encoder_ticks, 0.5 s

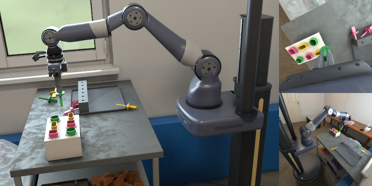R joints 7 58 37 0 85 0, 678 -77 210, -1 1 -100, -12 -99 -1, 9. Torso joints 519. Base. Camera 588 1259 683, -17 -92 -36, -98 20 -4
2131,2704,2474,2052,3019,2044,9,519,0,0,2048

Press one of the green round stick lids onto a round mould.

2073,2774,2356,2053,3061,2028,0,519,0,0,2048
